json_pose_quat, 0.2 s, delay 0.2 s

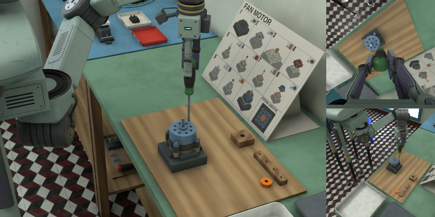R 598 31 276, 0 -1 -100, 55 83 -1, 31. Base. Camera 122 -944 864, 32 77 -55, 92 -38 0
{"arm": {"position": [0.598, 0.031, 0.276], "rotation": [0.000, 0.289, 0.957, -0.003], "gripper": 0.031}, "base": [0.000, 0.000, 0.000]}

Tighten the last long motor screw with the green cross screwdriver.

{"arm": {"position": [0.597, 0.030, 0.282], "rotation": [0.001, 0.228, 0.974, -0.003], "gripper": 0.022}}
